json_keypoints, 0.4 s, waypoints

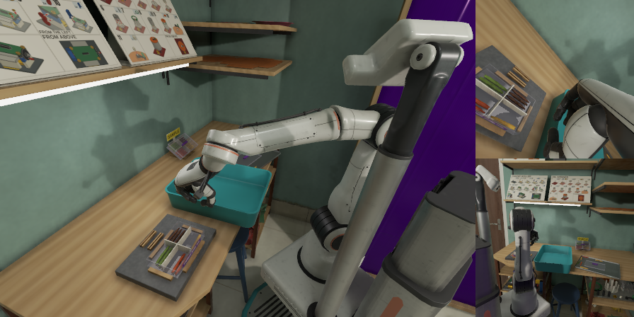R 362 328 141, 6 -28 -96, 89 46 -8, 5, tips 24 47 155, 25 86 157, 9 62 105, -14 57 93, -31 55 85. Base. Camera -177 585 652, 69 -52 -49, -58 -81 4
{"arm": {"points": [354.3, 361.3, 256.4, 350.5, 321.8, 142.5, 372.9, 333.4, 140.5], "thumb": [24.2, 47.3, 154.8], "index": [25.4, 86.2, 156.5], "middle": [9.1, 61.6, 105.0], "ring": [-13.7, 57.1, 93.4], "little": [-30.5, 55.0, 84.6]}, "base": [0.0, 0.0, 0.000]}

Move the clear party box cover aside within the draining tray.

{"arm": {"points": [445.0, 232.9, 257.8, 438.1, 202.1, 141.3, 461.0, 213.0, 139.8], "thumb": [24.3, 47.1, 154.8], "index": [25.3, 86.7, 156.5], "middle": [9.0, 61.6, 105.2], "ring": [-13.7, 57.3, 92.9], "little": [-30.3, 55.1, 84.7]}, "base": [0.0, -0.1, 0.000]}
